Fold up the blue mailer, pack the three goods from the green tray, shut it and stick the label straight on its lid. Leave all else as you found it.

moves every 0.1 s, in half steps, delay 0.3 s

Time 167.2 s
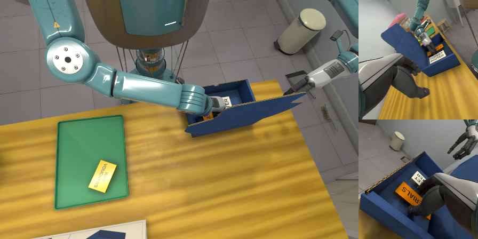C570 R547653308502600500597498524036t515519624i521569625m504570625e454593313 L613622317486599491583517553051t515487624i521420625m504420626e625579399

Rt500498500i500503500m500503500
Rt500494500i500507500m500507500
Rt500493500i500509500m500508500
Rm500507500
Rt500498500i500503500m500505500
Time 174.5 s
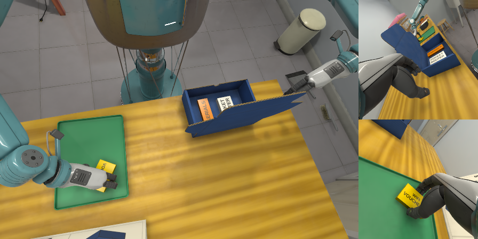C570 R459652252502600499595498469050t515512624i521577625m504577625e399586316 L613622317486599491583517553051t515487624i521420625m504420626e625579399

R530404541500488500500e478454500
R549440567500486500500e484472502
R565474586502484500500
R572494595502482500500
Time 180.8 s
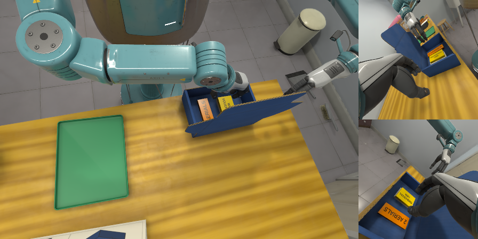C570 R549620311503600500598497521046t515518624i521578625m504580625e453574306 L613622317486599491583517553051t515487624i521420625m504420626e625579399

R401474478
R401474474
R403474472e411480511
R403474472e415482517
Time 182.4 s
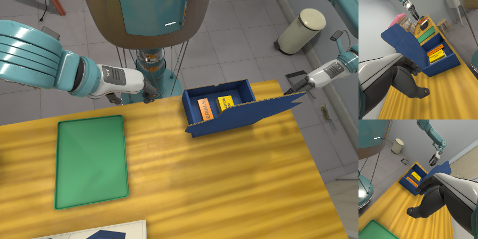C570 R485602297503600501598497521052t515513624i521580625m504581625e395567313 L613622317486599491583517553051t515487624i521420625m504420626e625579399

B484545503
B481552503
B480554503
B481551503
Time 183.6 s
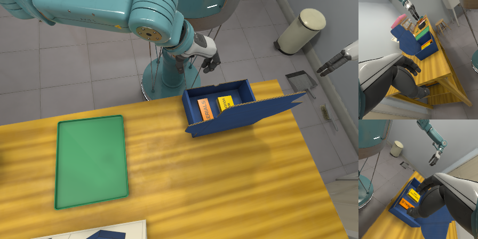C570 R524602321503600501597497523052t515513624i521580625m504581625e434566335 L652622343486599490582517554051t515487624i521420625m504420626e662579426

R479480430493464487500 L414450483492534499500
R517492428493464487500 L414452483492534499500
R547500433491464489500 L416452485492534499500
R564504437491464489500 L418450484492534499500
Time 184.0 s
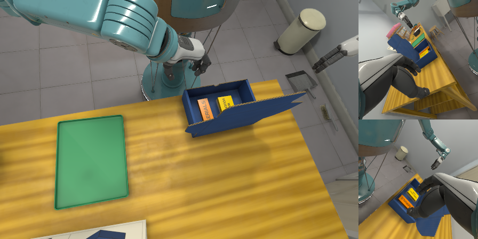C570 R516598313509600498592493538052t515513624i521580625m504581625e432567336 L640615341486598489590518540051t515487624i521420625m504420626e661580422

R566504435491466489500 L418450480494534499500
R566504435491474491500e617478470 L418456468494534499500
R562504441493482493500 L425464454492534499500
R540502464496490496500 L439480434492534499500
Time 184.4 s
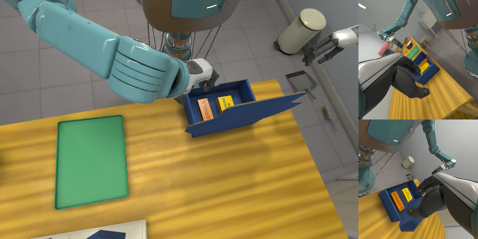C570 R524597298519598497578487562052t515513624i521580625m504581625e448568329 L622604337484598487597518515051t515487624i521420625m504420626e658583411

L453492418492534499500
R500500496 L460500408492534499500
L466504405492532497500
L468506405494522497500
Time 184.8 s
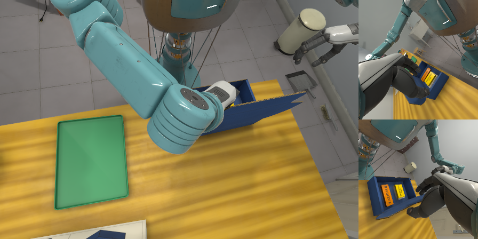C570 R536598287525597497567485573052t515513624i521580625m504581625e470564325 L607597328482597486598516490051t515487624i521420625m504420626e650583391

L471504413496512498500
L482502444
hold
hold
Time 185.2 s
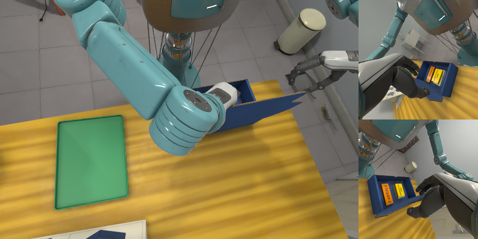C570 R536598287525597496567486573052t515513624i521580625m504581625e471564325 L599597308480597486593514467051t515487624i521420625m504420626e633576369

hold
hold
hold
hold
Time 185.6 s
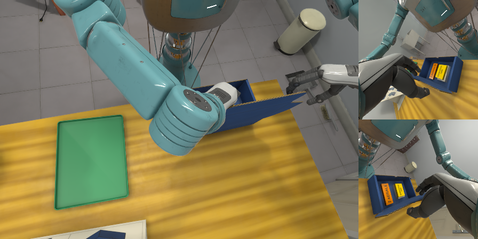C570 R536598287525597496567486573052t515513624i521580625m504581625e471564325 L597597301480597485593514465051t515487624i521420625m504420626e626570363

R498500500
R498500498
hold
hold
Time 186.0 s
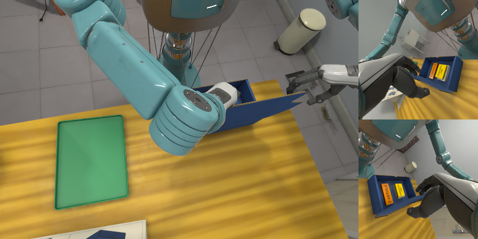C570 R536598287525597496567486573052t515513624i521580625m504581625e471564325 L597597301480597485593514466051t515487624i521420625m504420626e626571363

hold
R489514493 L487514493
R481528488 L478530486
R483536490 L483536490
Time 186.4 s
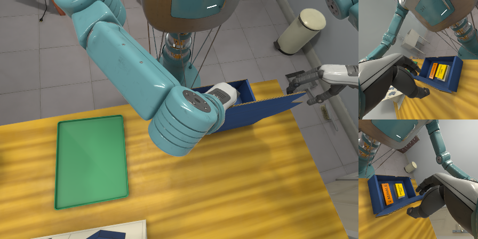C570 R536598286525597496567486573052t515513624i521580625m504581625e471564325 L597598301480597485593514466051t515487624i521420625m504420626e626571364

R493532495 L494530497
R500528500 L500528500
R502526502500502500500t500503500i500498500m500497500 L500528502500498500500t500496500i500503500m500503500
R498518504500514502500t500506500i500495500m500495500 L498518504502484500500t500494500i500505500m500505500e524520520
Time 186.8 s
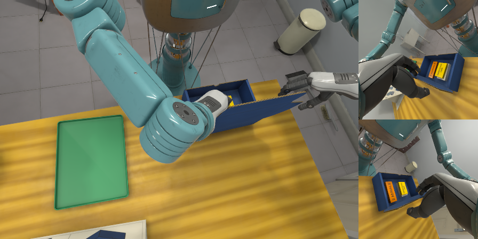C570 R533603285525597496567486573052t515513624i521580625m504581625e470566325 L594603299480597485593514466051t515487624i521420625m504420626e624572363

R499508506500528502500m500495500 L499506506502470498500t500494500i500505500m500505500
R497500510502536502500t500505500i500495500m500495500 L497500510502464500500t500495500i500505500m500505500
R497498510502536502500t500504500i500496500m500495500 L497500510502464500500t500496500i500505500m500506500
R499498510502536500500i500496500m500494500e443504510 L497500508502464500500t500501500i500505500
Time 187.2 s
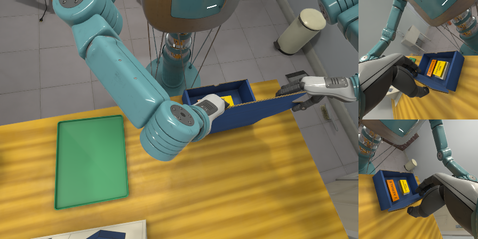C570 R533608285524597494572486568045t515517624i521577625m504577625e468569325 L594608300482597484595514473044t515483625i521423625m504423626e625576364

R499500508502536500500t501499500i500496500 L497500508502464500500i500505500m500506499
R501500510504536500500i500496500m500493499 L495500509504466502500i500505500m500507499
R503500508504534502500i500496500m500493499 L495500507504468502500i500505500
R503500506504532502500i500496500m500493499 L494500505504468502500i500505500m499507499
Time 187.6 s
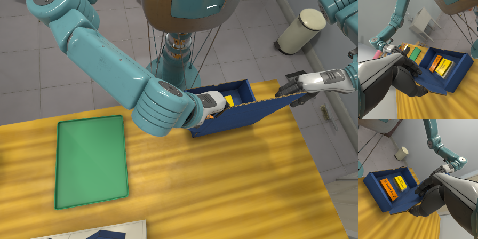C570 R533608287521597490587486547040t513519624i521572625m504575626e456572327 L593608301487597481599513499039t513482625i521429625m505426626e633582372

R503500506504530502500i500496500m499493499 L494500503504470502500i500505500m499507499
R501502506506526501500i500496500m499493499 L496500504504474502500i500505500
R500502504506522501500i500496500m499493499 L496500502504478502500t504499500i500505500m500507499
R502502504504516502500i500496500m500493499 L496500502504484502500i500505500m500507499
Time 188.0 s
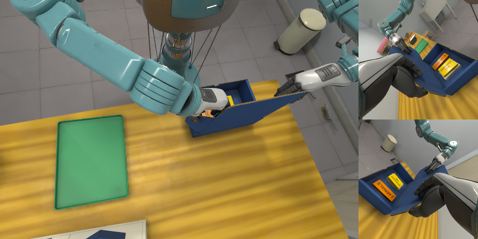C570 R533608289518598488596486525038t512517624i521567625m505572626e448572329 L591608303490598482597514521035t511483624i521435625m505430626e638586377

R502502504502510500500i500496500m500493499 L496500502502490502500i500505500
R502502504i500496500m499493499 L496502500i500505500m499506499
R504502504i500496500m499494499 L494500501i500505500m499506500
R506502503502498502500i500495500m499494499 L492500501502500500500i500506500
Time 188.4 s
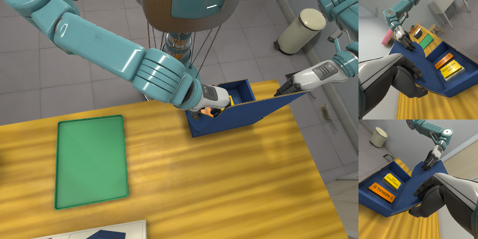C570 R534608290516598489598485512033t511517624i521562625m505567626e446572330 L590608304491598483593514534030t511483624i521442625m505435626e639587380

R506500503i500495500m500494500 L492502501502502500500m500506500
R506500503500498500500i500495500m500495500 L492502499m500507499
R506502503i500495500m500495500 L492500499m500506499
R508502503m500494500 L492500501500502500500m500506500
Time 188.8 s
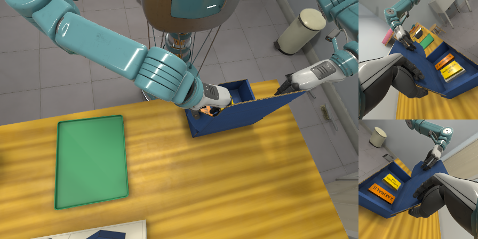C570 R535608291516598490598486512029t512515624i521557625m504561625e446572330 L589607304491598483593514534026t512485624i521447626m504440626e639587380

R509502505502498500500m500494500 L492502501t503491499i500503499m500501499
Rt502506500m500499500 Lt503483498i499508497m500502498
Rt502514499i500495498m500499498 Lt503476496i499512495m500503497
Rt503522497i499491496m500497497 Lt502475495i499511495m500504498
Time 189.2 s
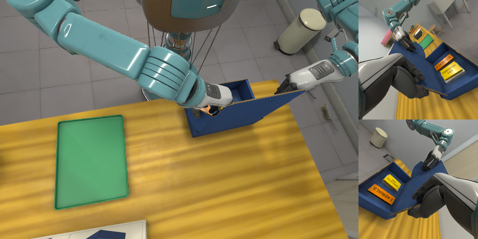C570 R536608291516598489598486513025t513513624i521551626m504555626e447572330 L588608304491598483593514533023t513487625i521450626m504447626e639587379

Rt503526495i499489495m500495497 Lt502479495i499508496m500505498
Lt502483496m500505499
Rt502517496i500493498m500495499 Lm500504500
Ri500493498 Lt502484496i499507497m500504500
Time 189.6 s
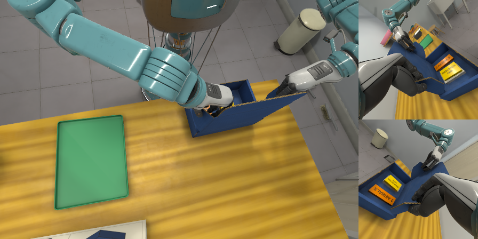C570 R536608292516598490598486514010t515522624i520544623m504551624e447572330 L587608304491598484593514533002t515473623i521460621m504450623e639588379

Rt501515496i498492496m500495499 Lt502483496i499508496
Rt501517495i498492496m501494499 Lt502483495i499509495m501504499
Rt502518495 Lt502482495m501504499
Rt502519495 Li498507496
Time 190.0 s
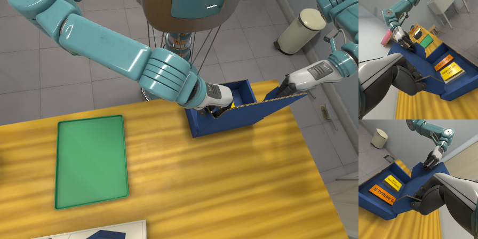C570 R536608292516598490598486514000t515529623i520541622m504547623e447572330 L587608304491598484593514533000t515471623i520459622m504454623e639588379

R502500502496500500500 L496500502498500500500
R502504516486500497500 L493504515488500497500t502482495i498508496m500504498
R501508530475500495500e459500516 L491508529475500495500
R500514540469500491500e452502521 L490514537469502493500e534520557
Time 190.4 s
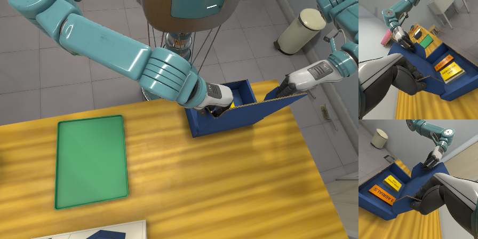C570 R536608292516598490598486514000t515529624i520541622m505545624e447572330 L587608304491598483593514533000t515471624i521459622m505455624e639588379

R502514538471500491500 L490514535469502493500
R502510524481500494500 L494510523481500496500
R503504510 L497506508494500499500
hold
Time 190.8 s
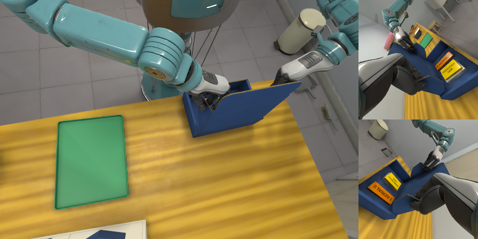C570 R536610297519594472598485516000t515529624i520541622m505544623e440572333 L586609309495594467594516530000t515471624i521459622m504455623e643591387

hold
R498514518483498496500 L496514517483500496500
R494526535465498492500 L492526535467500491500
R491536545457500488500 L489536545459500490500
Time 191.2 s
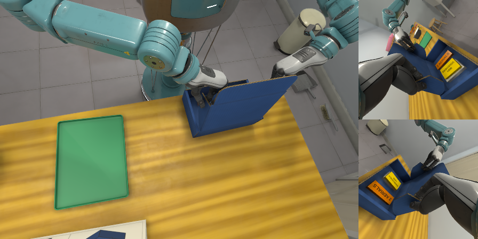C570 R536610299521592467597484517000t516529624i520541622m505544623e437573334 L585610311497592461594516529000t515471624i521459622m504456623e646592391

R492540541457500488500 L490540539457500490500
R494544537459498488500 L492544535457500490500
R496546535459498488500 L491546533457500490500
R495548531457500488500 L493548529457502490500
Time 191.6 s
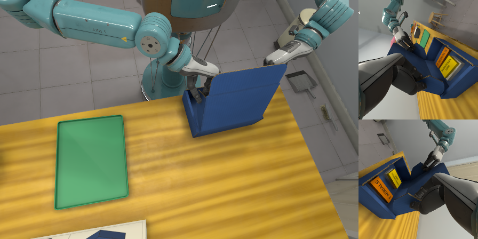C570 R535615306526581446596483521000t516529624i520541622m505543623e431577339 L584614317502581441595517526000t515471624i521459622m504456623e649596402

R497550526457500488500 L495550525457502488500
R496552523457500488500 L494552521457500488500
R498550518459500490500 L496550517461500490500
R499534510473500495500 L497534510475500493500
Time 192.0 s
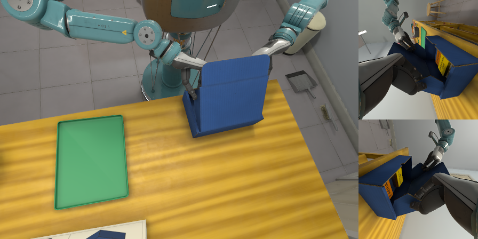C570 R533623312531558425595483526000t516529624i520541622m505543623e425591350 L582622324506558419596517520000t515471624i521459622m504456623e649602418

R500516504 L498516502
hold
hold
Lt502486496i498506497
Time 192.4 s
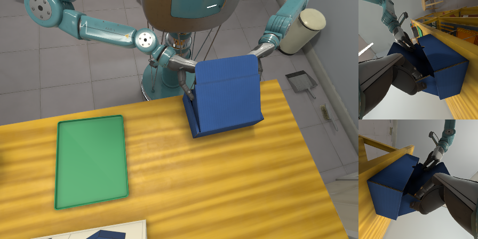C570 R533629315534538414594484530000t516529624i520542622m505543623e424606365 L582629327509538408597515516000t515471624i521459622m504456623e643611432

Lt501495499i499502499m500501499
Lt500501500i500499500m500499500
Lt500501500m500498500
Lt500501499i501497501m500497500
Rt503518494i499491495m500498499 Lt500501500i501496502
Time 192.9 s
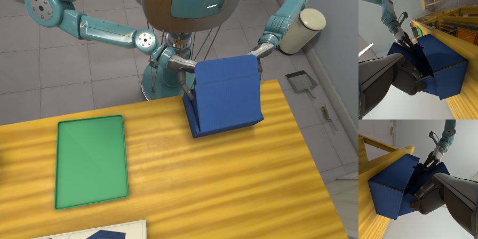C570 R533630315533538414594485530000t516529624i520542622m505544623e424606366 L581629327509538408597515516000t515473624i521459622m504456623e643611432

Lt500503500i502490503m500492501
Lt500506500i501478502m500486501
Lt500504500i501480503m500485502
Lt501500500i500485500m500489501
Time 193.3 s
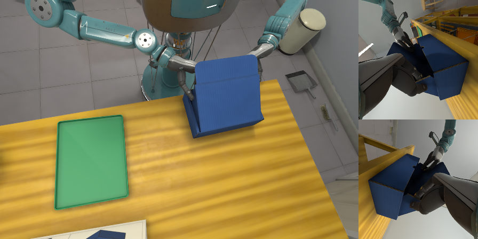C570 R533630315533538414594485530000t516529624i520542623m505544623e424606366 L581630327509538408597515516005t515476624i521458623m504453623e643611432

Lt500496500i499493500m500494501
Lt500495501i499497500
L500498504t500495500
L498492520t500495500
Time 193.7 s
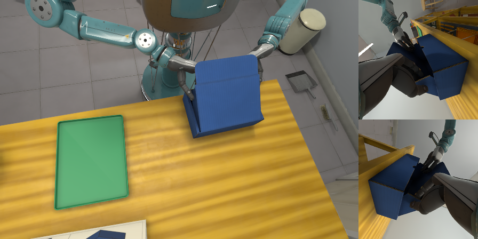C570 R533630315533538414594485530000t516530624i520542623m505544623e424606366 L581630326509538408597515516026t515479624i522438625m504437625e643611432

L496484539t500496500
L495480549t500496500
L501482546
L524490534506496503500
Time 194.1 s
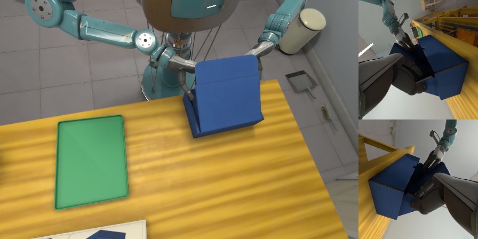C570 R533630315534538414594485530000t516530624i520543623m505544623e424606366 L581628329509538408598515516023t515474624i521436625m504436625e643611433

L549496523515494505500
L562500516521492506500t500501500
L566500513521492506500
L566502513519492506500
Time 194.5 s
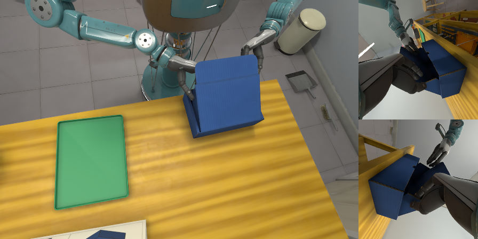C570 R533630315534538414594484530000t516530624i520543623m505544623e424606366 L584626338510541409597516518020t515470624i521436625m504436625e645607442

L561500510521490508500t500503500i500497500m500497500
L546492483528478517500t500508500i500492500m500492500
L533482454537468526500t500513500i500487500m500487500e502518458
L526478441542462532500t500516500i500484500m500484500e490542439
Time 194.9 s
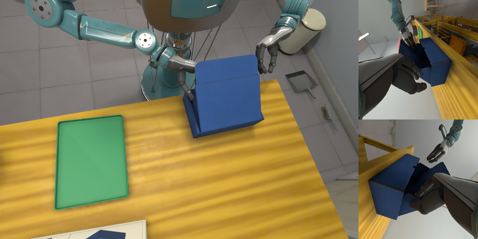C570 R533630315534538414594485530000t516530624i520543623m505544623e424606366 L598626341513554417595517526021t515471624i521436625m504436625e654593444

L524478439542462534500t500518500i500482500m500482500e486544427
L522480439540462534500t500518500i500482500m500482500
L522480437540462534500t500516500i500485500m500484500
L515482436542462532500
